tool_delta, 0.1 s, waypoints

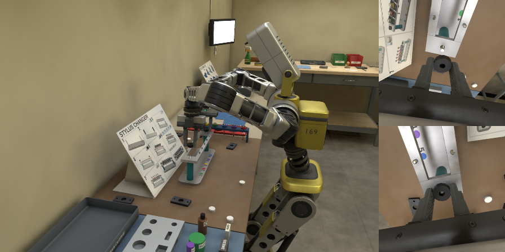R 88 571 1493, 0 100 0, -96 0 27, 29. L 5 524 1191, -5 98 -17, 96 0 -27, 29. Base. Camera 707, 0 35 94, 100 0 0

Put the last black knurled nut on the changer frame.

R500500501500500500471 L500498504500500500472 B500500500
